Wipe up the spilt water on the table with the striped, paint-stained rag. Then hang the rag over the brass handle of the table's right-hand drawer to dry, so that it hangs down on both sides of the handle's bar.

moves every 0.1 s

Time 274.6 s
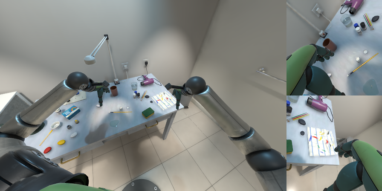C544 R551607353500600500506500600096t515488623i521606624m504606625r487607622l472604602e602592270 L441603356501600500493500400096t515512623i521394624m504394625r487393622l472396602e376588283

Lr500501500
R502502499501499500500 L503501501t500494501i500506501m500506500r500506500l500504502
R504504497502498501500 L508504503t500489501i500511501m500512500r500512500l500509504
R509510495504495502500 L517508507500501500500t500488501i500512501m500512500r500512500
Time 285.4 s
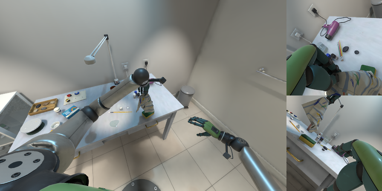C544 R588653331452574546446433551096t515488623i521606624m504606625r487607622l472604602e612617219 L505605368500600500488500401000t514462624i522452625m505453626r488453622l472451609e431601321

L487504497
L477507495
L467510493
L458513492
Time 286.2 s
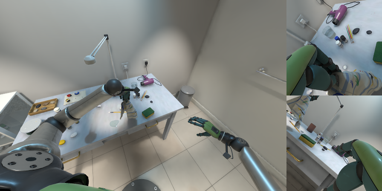C544 R588653331452574546446433551096t515488623i521606624m504606625r487607622l472604602e612617219 L472616361500600500488500401000t514462624i522452625m505453626r488453622l472451609e399600304

L452518489
L456522487
L462526485
L469530483500500501500
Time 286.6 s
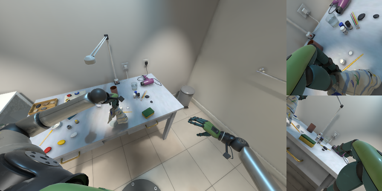C544 R588653331452574546446433551096t515488623i521606624m504606625r487607622l472604602e612617219 L455624356500600500488500401000t514462624i522452625m505453626r488453622l472451609e378588288

L473533482
L476534482
L476535482
L477535483
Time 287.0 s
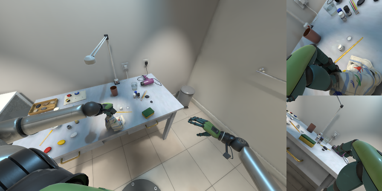C544 R588653331452574546446433551096t515488623i521606624m504606625r487607622l472604602e612617219 L443641347500600500488500401000t514462624i522452625m505453626r488453622l472451609e369576278

L477536483
L481535486
L485534491
L491531497
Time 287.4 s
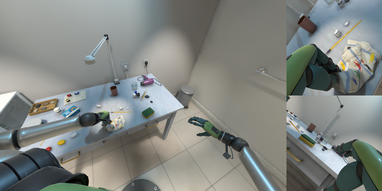C544 R588653331452574546446433551096t515488623i521606624m504606625r487607622l472604602e612617219 L436655342500600500489500401000t514462624i522452625m505453626r488453622l472451609e368579269

L495529500
L498527503
L500524506500501500500
L500518511
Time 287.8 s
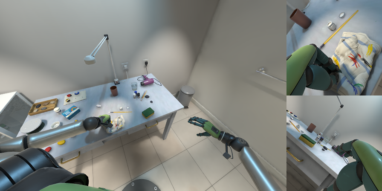C544 R588653331452574546446433551096t515488623i521606624m504606625r487607622l472604602e612617219 L435666344500600500488500401000t514462624i522452625m505453626r488453622l472451609e371588267

L498513516
L499507520
L501502523
L507502523
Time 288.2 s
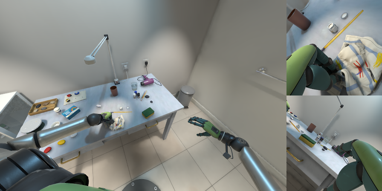C544 R588653331452574546446433551096t515488623i521606624m504606625r487607622l472604602e612617219 L435669354500600500488500401000t514462624i522452625m505453626r488453622l472451609e374593271

L515502520
L521502514
L525502508
L526502500
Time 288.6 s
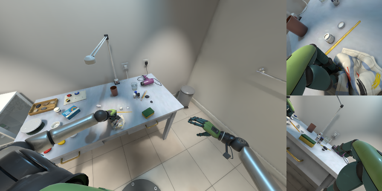C544 R588653331452574546446433551096t515488623i521606624m504606625r487607622l472604602e612617219 L444669359500600500488500401000t514462624i522452625m505453626r488453622l472451609e380601275

L525501493
L520502484
L513502478e500504492
L503502475e492496489
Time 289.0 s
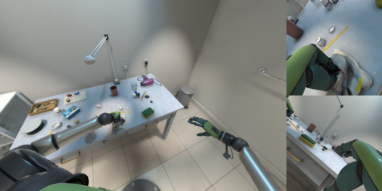C544 R588653331452574546446433551096t515488623i521606624m504606625r487607622l472604602e612617219 L451669354500600501488500401000t514462624i522452625m505453626r488453622l472451609e383606274

L493502474
L484502477
L479502483
L475501490
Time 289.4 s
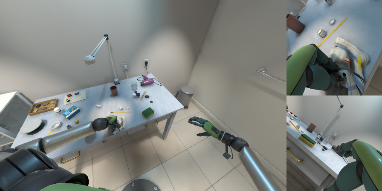C544 R588653331452574546446433551096t515488623i521606624m504606625r487607622l472604602e612617219 L445669344500600501488501401000t514461624i522452625m505453626r488453622l472451609e377599269

L473501496
R500500500 L474501504
L478501512
L484501520
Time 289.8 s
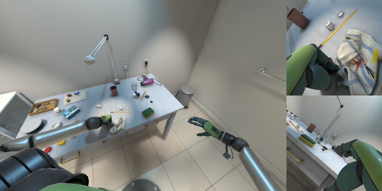C544 R588653331452574546446433551096t515488623i521606624m504606625r487607622l472604602e612617219 L435669347500600500488500401000t514462624i522452625m505453626r488453622l472451609e372591268

L493501525
L504502524
L513501522
L520501517
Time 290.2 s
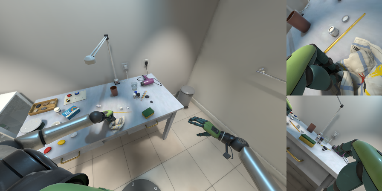C544 R588653331452574546446433551096t515488623i521606624m504606625r487607622l472604602e612617219 L438669357500600500488500401000t514462624i522452625m505453626r488453622l472451609e376595274

L524502511
L526501503
L526501495
L521501486e507511497
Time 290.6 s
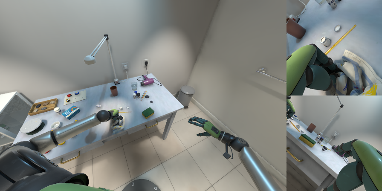C544 R588653331452574546446433551096t515488623i521606624m504606625r487607622l472604602e612617219 L447669359500600500488500401000t514462624i522452625m505453626r488453622l472451609e382603276

L514501479e500504493
L503502477e494497489
L495501477e489491487
L486501481e486485488
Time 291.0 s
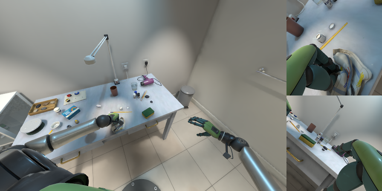C544 R588653331452574546446433551096t515488623i521606624m504606625r487607622l472604602e612617219 L449669349500600500488500401000t514461624i522452625m505453626r488453622l472451609e380602273

L480501486e484481490
L478501493e486480494
L478501500e488481498
L482501508e493487503
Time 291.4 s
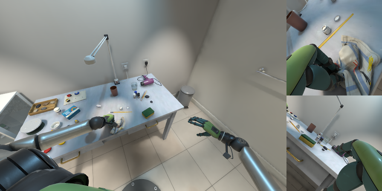C544 R588653331452574546446433551096t515488623i521606624m504606625r487607622l472604602e612617219 L440669347500600500488500401000t514461624i522452625m505453626r488453622l472451609e374594270

L488501515e499494507
L497501519
L507501518
L515501513
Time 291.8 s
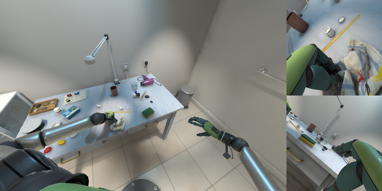C544 R588653331452574546446433551096t515488623i521606624m504606625r487607622l472604602e612617219 L440669354500600500488500401000t514462624i522452625m505453626r488453622l472451609e376595274

L519501507
L519501497
L516501489
L506501483
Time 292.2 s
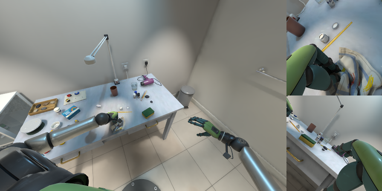C544 R588653331452574546446433551096t515488623i521606624m504606625r487607622l472604602e612617219 L447669353500600500488500401000t514461624i522452625m505453626r488453622l472451609e380601274

L496501482
L487501486
L482501493
L484501503
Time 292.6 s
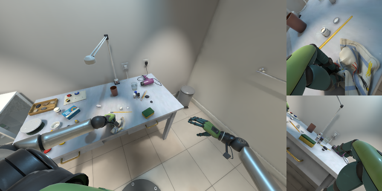C544 R588653331452574546446433551096t515488623i521606624m504606625r487607622l472604602e612617219 L442669348500600500488500401000t514461624i522452625m505453626r488453622l472451609e376596271

L489501511
L499501514
L509501511
L512501504
